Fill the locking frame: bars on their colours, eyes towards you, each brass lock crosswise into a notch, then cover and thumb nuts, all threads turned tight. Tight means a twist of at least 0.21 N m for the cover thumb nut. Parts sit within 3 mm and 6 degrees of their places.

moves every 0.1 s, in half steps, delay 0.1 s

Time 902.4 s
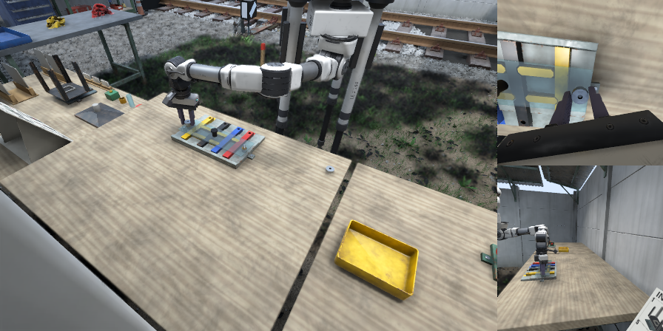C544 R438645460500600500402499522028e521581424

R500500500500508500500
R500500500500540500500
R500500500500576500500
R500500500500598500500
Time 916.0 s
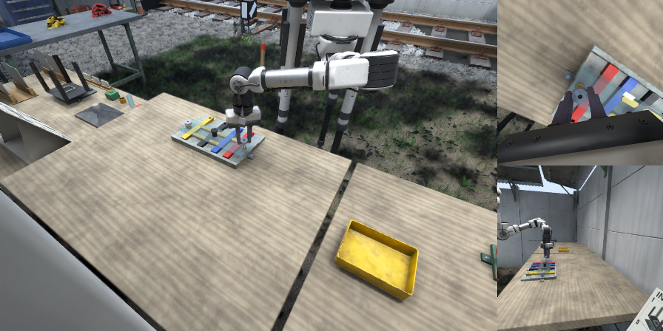C544 R497639423500600501402500479027e584564403

hold
R500502500
R500506500499500502500
R502510501
R502510501
R502510501
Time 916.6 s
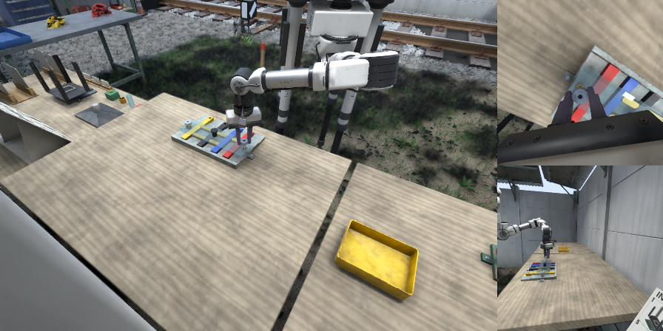C544 R497641423500600500402500479027e584565403

R500510500
R500510500
R500510500
R500510500
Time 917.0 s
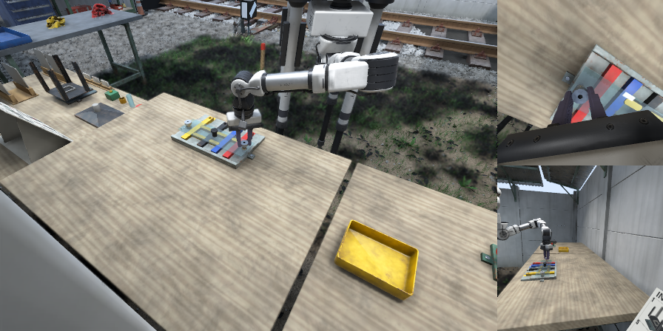C544 R497643423500600500402500479027e584566403

hold
R500500500
hold
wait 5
R500500500499522502500
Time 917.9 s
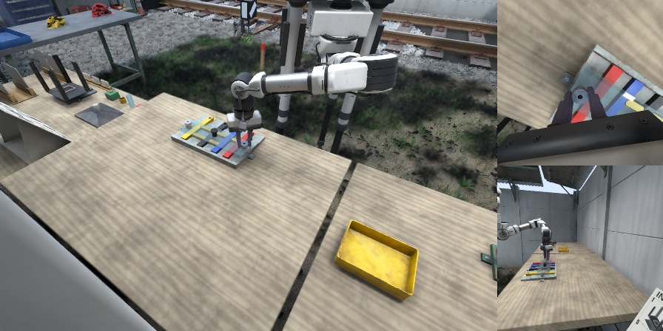C544 R497644423500600500402500479027e584566403

R500500500499560502500
R500502500500588500500
R500502500502596501500
R500502500502596501500
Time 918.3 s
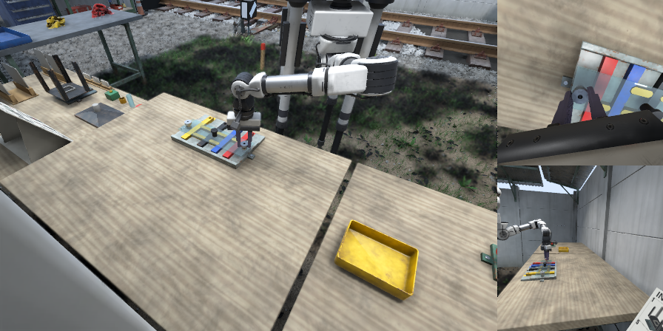C544 R497644423499600500403499523027e584569402

R500502500500596500500
R500502500500596500500
R500502500500596500500
R500502500500596500500
